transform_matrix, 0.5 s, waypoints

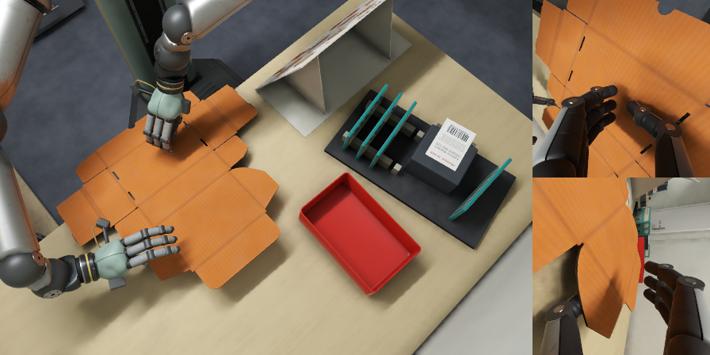R 586 -448 893, 41 86 -30, 14 27 95, 58, tips 0 -34 145, 23 41 147, 0 41 147, -23 41 147. L 374 -276 863, 18 -49 -85, -28 81 -52, 13, tips 0 17 145, 23 -15 147, 0 -15 147, -23 -15 147. Base. Camera 881 -432 1838, -25 25 -94, 71 70 -1
right matrix: -0.903 0.137 0.407 0.586 0.429 0.273 0.861 -0.448 0.007 0.952 -0.305 0.893; gripper: 0.058; thumb: 0.000 -0.034 0.145; index: 0.023 0.041 0.147; middle: 0.000 0.041 0.147; ring: -0.023 0.041 0.147
left matrix: -0.943 -0.278 0.184 0.374 -0.334 0.806 -0.490 -0.276 -0.012 -0.523 -0.852 0.863; gripper: 0.013; thumb: 0.000 0.017 0.145; index: 0.023 -0.015 0.147; middle: 0.000 -0.015 0.147; ring: -0.023 -0.015 0.147
base: 0.000 0.000 0.000

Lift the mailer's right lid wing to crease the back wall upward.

right matrix: -0.901 0.142 0.410 0.585 0.434 0.280 0.856 -0.450 0.007 0.949 -0.314 0.887; gripper: 0.060; thumb: 0.000 -0.044 0.145; index: 0.023 0.035 0.147; middle: 0.000 0.035 0.147; ring: -0.023 0.035 0.147
left matrix: -0.940 -0.285 0.189 0.412 -0.342 0.801 -0.492 -0.280 -0.011 -0.527 -0.850 0.842; gripper: 0.014; thumb: 0.000 0.016 0.145; index: 0.023 -0.014 0.147; middle: 0.000 -0.014 0.147; ring: -0.023 -0.014 0.147
base: 0.000 0.000 0.001
